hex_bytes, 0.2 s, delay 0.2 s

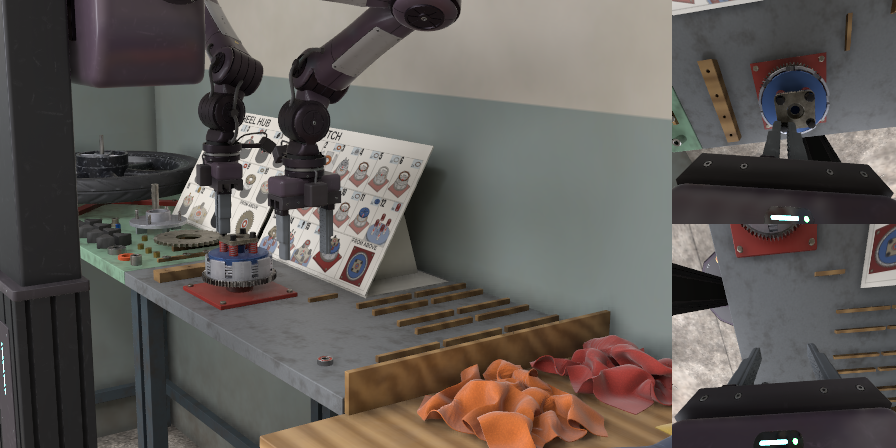R -51 377 1564, 0 100 1, 84 0 55, 66. L -206 382 1763, -1 100 -1, 35 0 -94, 9. Base. Camera 508, 0 21 98, 100 0 0

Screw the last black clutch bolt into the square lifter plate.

80080080080080080066F80C7FE80180A803D7EFFF800800800
